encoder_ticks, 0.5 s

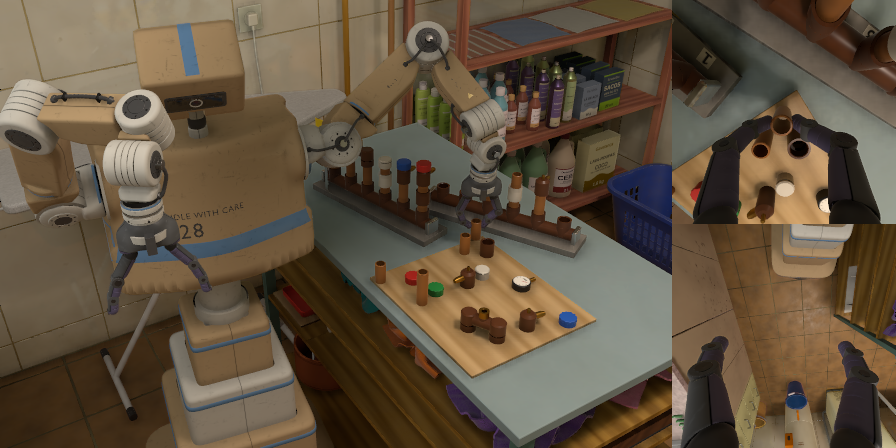R joints 149 3 -121 77 -84 60 61, 383 -143 1116, 0 0 -100, 0 100 0, 126, tips 0 -74 146, 0 74 147. L joints 29 130 -70 115 -54 14 -24, 53 631 866, -16 7 -98, 37 93 0, 17, tips 0 15 145, 0 -19 146. Torso joints 425. Base. Camera 1363 -180 1826, -80 28 -53, 35 94 -4
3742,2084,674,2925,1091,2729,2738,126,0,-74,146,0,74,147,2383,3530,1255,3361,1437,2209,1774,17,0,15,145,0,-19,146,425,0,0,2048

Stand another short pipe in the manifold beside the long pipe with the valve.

3742,2082,673,2923,1092,2730,2738,126,0,-74,146,0,74,147,2331,3634,1401,3256,1322,2403,1668,1,0,-25,117,0,36,100,425,0,0,2048
